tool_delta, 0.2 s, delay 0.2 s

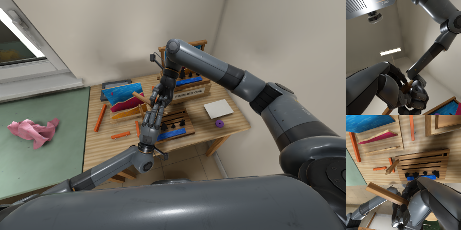R -83 408 298, -50 10 -86, 12 99 4, 2, tips 17 32 107, 25 57 109, 6 45 64, -14 43 56. L -53 410 281, 22 -15 96, -9 98 18, 29, tips 16 -24 124, 26 -70 125, 6 -69 124, -13 -40 66. Base. Head -4 57. Camera 637, 0 84 54, 100 0 0

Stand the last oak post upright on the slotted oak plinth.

R500500500500500500498t502508497i499491494m500500500r500500500 L500499501500500500493t500495500i500504500m500503500r500500500 B500500500
